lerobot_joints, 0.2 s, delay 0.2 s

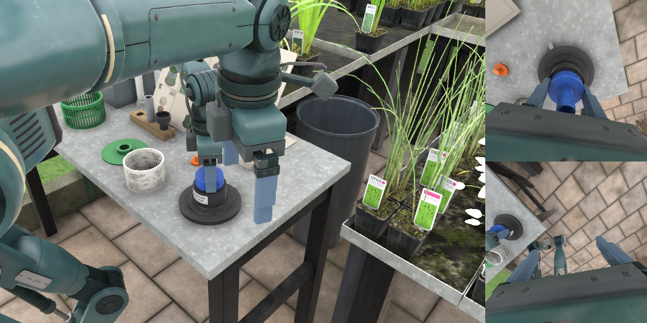R joints -20 136 32 108 -48 81 -144, 396 -273 1077, 0 0 -100, 0 -100 0, 110. L joints 98 17 -107 98 -84 74 -114, 428 25 858, 0 0 -100, -22 -98 0, 59. Torso joints 333. Base. Camera 249 -663 1409, 28 76 -58, 94 -33 2
{"right_j1.pos": -20.4, "right_j2.pos": 136.0, "right_j3.pos": 32.5, "right_j4.pos": 107.8, "right_j5.pos": -48.2, "right_j6.pos": 81.1, "right_j7.pos": -144.0, "right_grip.pos": 100, "left_j1.pos": 98.2, "left_j2.pos": 17.5, "left_j3.pos": -107.4, "left_j4.pos": 97.8, "left_j5.pos": -84.2, "left_j6.pos": 74.4, "left_j7.pos": -114.2, "left_grip.pos": 54, "t1.pos": 332.8, "forward.pos": 0.0, "left.pos": 0.0, "turn_left.pos": 0.0}

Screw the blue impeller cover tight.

{"right_j1.pos": -20.4, "right_j2.pos": 136.0, "right_j3.pos": 32.5, "right_j4.pos": 107.8, "right_j5.pos": -48.2, "right_j6.pos": 81.2, "right_j7.pos": -144.0, "right_grip.pos": 100, "left_j1.pos": 97.1, "left_j2.pos": 17.5, "left_j3.pos": -106.5, "left_j4.pos": 97.4, "left_j5.pos": -84.8, "left_j6.pos": 75.4, "left_j7.pos": -136.6, "left_grip.pos": 67, "t1.pos": 332.7, "forward.pos": -0.1, "left.pos": 0.1, "turn_left.pos": 0.0}
